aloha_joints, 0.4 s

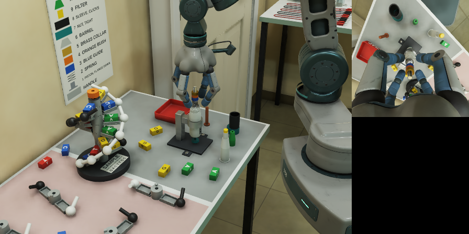R joints 98 -76 5 117 0 59 -65, 334 -287 162, 0 0 -100, 73 68 0, 44, tips 0 -31 157, 31 0 158, 0 31 157, -32 0 158. Torso joints 551. Base. Camera 563 723 727, -14 -84 -52, -98 19 -3
[1.714, -1.324, 0.080, 2.035, 0.001, 1.021, -1.141, 0.27, 0.000, -0.031, 0.157, 0.031, 0.000, 0.158, 0.000, 0.031, 0.157, -0.032, 0.000, 0.158, 0.551, 0.000, 0.000, 0.000]

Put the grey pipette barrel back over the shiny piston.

[1.685, -1.287, 0.002, 1.945, 0.001, 1.190, -1.148, 0.27, 0.000, -0.032, 0.158, 0.032, 0.000, 0.158, 0.000, 0.032, 0.157, -0.032, 0.000, 0.158, 0.551, 0.000, 0.000, 0.000]
